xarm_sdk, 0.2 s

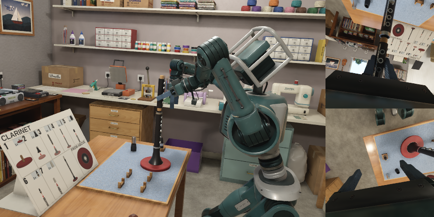R 419 -211 277, 0 0 -100, 0 100 0, 110. L 447 6 350, 87 1 -49, -1 100 1, 26. Base. Camera 166 1173 586, 22 -95 -23, -97 -24 6
right.set_servo_cartesian([419.3, -211.1, 276.9, 179.9, 0.0, 180.0])
right.set_gripper_position(850)
left.set_servo_cartesian([447.0, 5.9, 350.0, 179.3, 60.9, 179.9])
left.set_gripper_position(198)
base.move(0.0, 0.0, 0.0)

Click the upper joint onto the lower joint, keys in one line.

right.set_servo_cartesian([419.2, -211.2, 276.9, 179.9, 0.0, 180.0])
left.set_servo_cartesian([447.1, 5.9, 342.6, 179.3, 61.0, 179.8])
left.set_gripper_position(1)
